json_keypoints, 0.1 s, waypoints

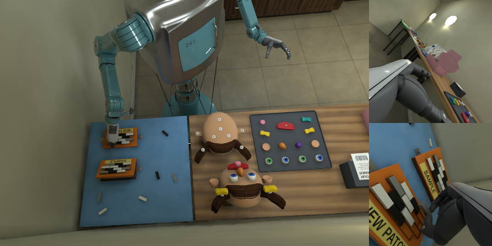R 101 -555 44, -26 -37 -89, 82 -57 0, 2, tips 18 34 106, 18 57 108, 6 44 65. L 302 410 79, 77 -63 0, -63 -77 2, 96, tips 15 12 123, 21 -106 124, 4 -106 125. Base. Camera 648 -445 1114, -33 20 -92, 63 77 -6
{"right": {"points": [131.8, -510.5, 151.2, 91.7, -548.3, 44.0, 109.7, -560.9, 44.0], "thumb": [17.8, 33.8, 106.5], "index": [18.5, 57.3, 108.0], "middle": [6.3, 44.3, 64.6]}, "left": {"points": [208.8, 486.5, 79.1, 264.9, 365.6, 79.7, 338.4, 455.3, 77.5], "thumb": [15.1, 11.9, 123.1], "index": [21.2, -105.6, 124.3], "middle": [4.1, -106.1, 125.3]}, "base": [0.0, 0.0, 0.000]}

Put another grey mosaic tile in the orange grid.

{"right": {"points": [95.5, -501.7, 135.8, 55.8, -539.5, 28.6, 72.6, -551.5, 28.6], "thumb": [18.0, 37.0, 105.3], "index": [19.4, 54.4, 106.7], "middle": [6.3, 44.3, 65.2]}, "left": {"points": [208.9, 486.4, 79.2, 265.0, 365.5, 79.8, 338.5, 455.2, 77.5]}, "base": [-0.1, -0.1, 0.000]}
